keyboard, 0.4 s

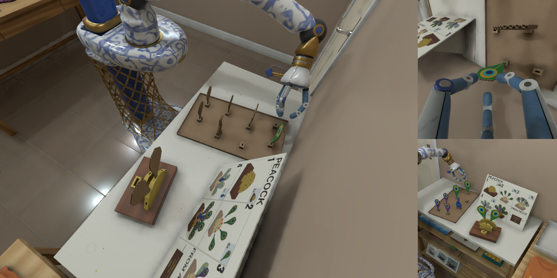R 284 505 422, -18 76 -62, 71 54 45, 38, tips 0 -27 147, 23 14 147, -23 14 146. Base. Camera 669, 4 85 52, 100 -4 0

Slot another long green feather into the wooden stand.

> f16 s12 e1 x11 thumb 0 7 0 index -4 -3 0 middle 4 -3 0
